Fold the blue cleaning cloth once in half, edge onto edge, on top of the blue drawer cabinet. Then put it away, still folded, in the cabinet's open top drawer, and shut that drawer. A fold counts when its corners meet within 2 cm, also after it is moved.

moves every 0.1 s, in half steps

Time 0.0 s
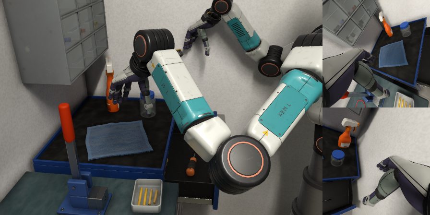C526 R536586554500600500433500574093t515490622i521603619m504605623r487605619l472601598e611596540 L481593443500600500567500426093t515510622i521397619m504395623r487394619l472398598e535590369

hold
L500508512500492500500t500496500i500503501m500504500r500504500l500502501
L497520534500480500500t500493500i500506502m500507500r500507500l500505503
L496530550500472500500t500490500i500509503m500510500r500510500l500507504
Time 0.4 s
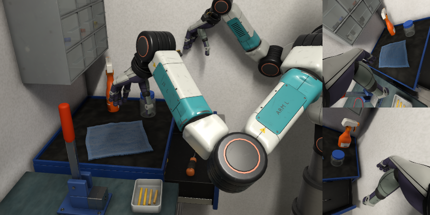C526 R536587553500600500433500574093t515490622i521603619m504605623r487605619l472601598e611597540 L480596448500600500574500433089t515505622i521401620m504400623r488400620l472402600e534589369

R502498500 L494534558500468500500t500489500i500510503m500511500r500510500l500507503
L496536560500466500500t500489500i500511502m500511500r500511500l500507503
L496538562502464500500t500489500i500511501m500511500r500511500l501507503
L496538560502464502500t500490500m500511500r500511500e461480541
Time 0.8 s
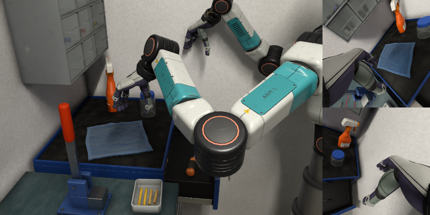C526 R536586554500600500433500574093t515490622i521603619m504605623r487605619l472601598e611596540 L479604461500600500589499454062t515491622i521415623m504414623r488414620l472411604e526581373

L494536558500464502500t500493500i500506500m500505500r500505500l500507502e467522565
L494536560502464500500t500494500i500506500m500505500r500504500l500504501e475554583
L496538562502466500500t500501500i500503500m500501500r500503500l500504501
L496544560500468500500t500493499i500509500m500506499r500503500l500504501
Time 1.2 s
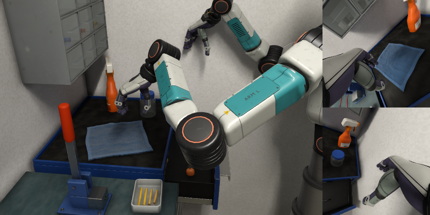C526 R536586554500600500433500574093t515490622i521603619m504605623r487605619l472601598e611596540 L477613474500600500598500479051t515486622i521421623m504419623r488419620l472417606e520589389

L496546558500468500500t500504500i500501500m500502500r500501500l500497499
L497554555500468502500t500501500r500501500l500499500
L496562552500468502500t500497500i500501500m500501500l500502501
L496568552500470500500t501481496i500510499m500505499
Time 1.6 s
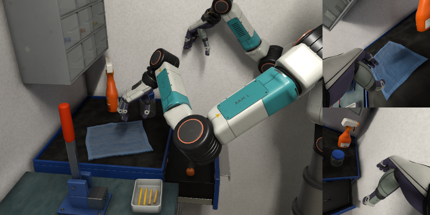C526 R536586554500600500433500574093t515490622i521603619m504605623r487605619l472601598e611596540 L476625486500600500600500504045t515483622i521424623m504422623r488421620l472418606e521601408

L496570550500472500500t500499500i500499500m500499500l500499500
L497564544500476502500m500498500l500501500
L499552535502480502500
L500532520502486500500t500503500
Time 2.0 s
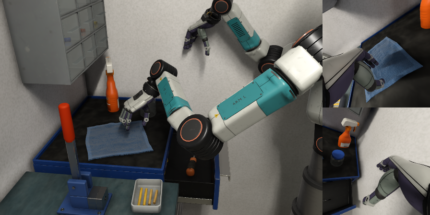C526 R536586554500600500433500574093t515490622i521603619m504605623r487605619l472601598e611596540 L475638495500600500598500521047t515483622i521422623m504422623r488421620l472419606e524608422

L500512508
Ll500501500
Ll500500501
hold
hold
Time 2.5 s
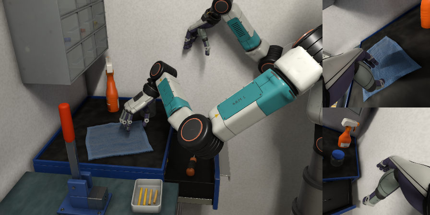C526 R536586554500600500433500574093t515490622i521603619m504605623r487605619l472601598e611596540 L475639496500600500597500522047t515483622i521422623m504421623r488421620l472419607e525608424

hold
L498498498
hold
hold
hold
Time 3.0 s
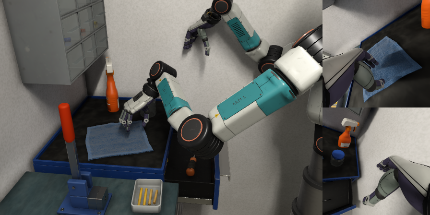C526 R536586554500600500433500574093t515490622i521603619m504605623r487605619l472601598e611596540 L475639495500600500598500522047t515483622i521422623m504421623r488421620l472420607e525608423

L500508500
L498520502
L497526504
L495526503
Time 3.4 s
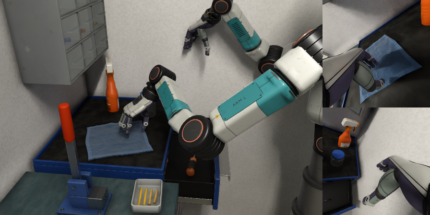C526 R536586554500600500433500574093t515490622i521603619m504605623r487605619l472601598e611596540 L474643496500600500598500522047t515483622i521422623m504421623r488421620l472420607e526609424

L495526503
L497522504
L500512502e498498500
hold
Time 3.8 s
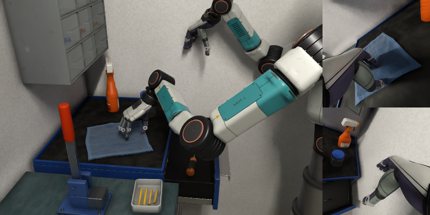C526 R536586554500600500433500574093t515490622i521603619m504605623r487605619l472601598e611596540 L473647496500600500597500522047t515483622i521422623m504421623r488421620l472420607e526610424

hold
hold
hold
L500506500
L500510500
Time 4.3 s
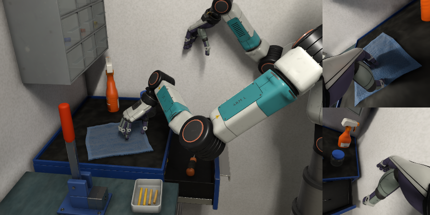C526 R536586554500600500433500574093t515490622i521603619m504605623r487605619l472601598e611596540 L473648496500600500598500522047t515483622i521422623m504422623r488421620l472420607e526610424

hold
L502504498
hold
Lt500501501
Lt500500501i500502500m500501500r500502500l500502500
L500500500t500496500i500505500m500504500r500505500l500505501
L500498500r500505500l500504501
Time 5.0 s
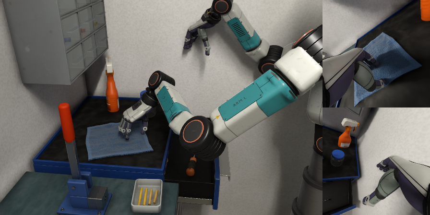C526 R536586554500600500433500574093t515490622i521603619m504605623r487605619l472601598e611596540 L473648496500600500598500522045t515482622i521423623m504423622r488423620l472422607e526610424

Lt500496500i500505500m500504500r500506500l500503501
Lt500496500i500505500m500504500r500506500l500504500
Lm500504500r500506500l500505500
Lt500496500i500505500m500504500r500506500l500506500
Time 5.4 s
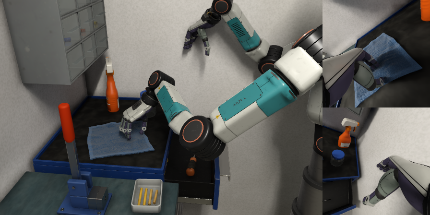C526 R536586554500600500433500574093t515490622i521603619m504605623r487605619l472601598e611596540 L473648496500600500598500522035t515478622i521429623m504428622r488430620l472427608e526610424

Lt500496500i500505500m500504500r500506500l500507500
Lt500496500i500505500m500504500r500506500l500507500
Lt500495500i500505500m500504501r500506500l500506500
Lt500495500i500505499m500504500r500506500l500504500
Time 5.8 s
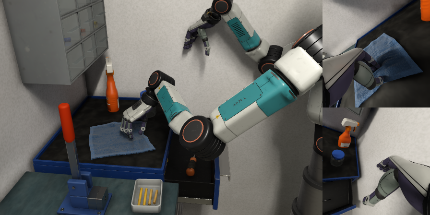C526 R536586554500600500433500574093t515490622i521603619m504605623r487605619l472601598e611596540 L473648496500600500598500522026t515474622i521435623m504433623r488438620l472436608e526610424

Lt500495500i500506499m500505500r500506500l500504500
Lt500495500m500505500r500506500l500504500
Lt500495500i500502500m500505500r500506500l500504500
Lt500495500i500501500m500505500r500506500l500504500
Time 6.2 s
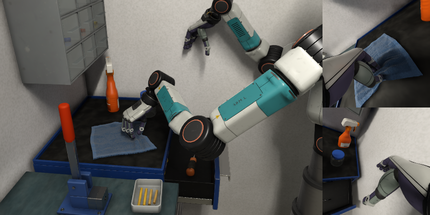C526 R536586554500600500433500574093t515490622i521603619m504605623r487605619l472601598e611596540 L473648496500600500598500522015t515468622i521440622m504438623r488445620l472440608e526610424

Lt500495500i500501500m500505500r500506500l500504500
Lt500495500i500503499m500505500r500505499l500504499
Lt500494500i500505499m500505500l500505499
Lt500494500i500503500m500506500l500504499
